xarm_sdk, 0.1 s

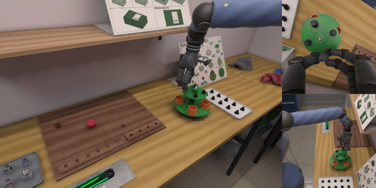R 790 -240 140, -5 5 -100, -43 90 7, 0, tips 0 -13 160, 15 15 162, -15 -1 157. Base. Camera 262 327 574, 71 -43 -55, -48 -87 6
arm.set_servo_cartesian([790.1, -240.3, 140.5, 175.9, -1.3, -154.5])
arm.set_gripper_position(0)
arm.move_thumb(0.0, -12.6, 159.8)
arm.move_index(15.2, 14.6, 162.3)
arm.move_middle(-15.2, -0.6, 156.6)
base.move(0.0, 0.0, 0.0)

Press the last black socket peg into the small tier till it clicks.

arm.set_servo_cartesian([793.6, -251.4, 138.7, 176.4, -1.4, -154.2])
arm.move_thumb(0.0, 1.6, 150.2)
arm.move_index(15.2, -6.3, 150.3)
arm.move_middle(-15.2, -5.2, 153.6)
base.move(0.0, -0.1, 0.0)
